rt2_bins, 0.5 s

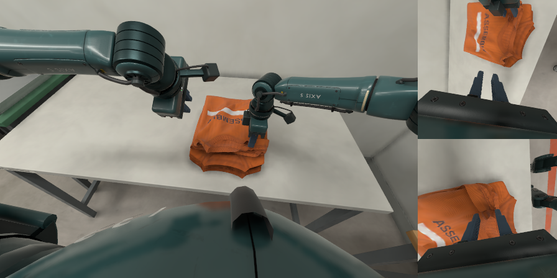R 514 -66 919, 0 1 -100, -100 0 0, 34. L 440 131 1106, 56 -7 -82, -83 -1 -56, 19. Base. Head 10 50. Camera 105 13 1384, 63 11 -77, 17 -98 0

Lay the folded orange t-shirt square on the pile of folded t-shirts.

0 128 128 117 128 129 128 183 128 128 128 128 128 128 210 128 128 128 128 128
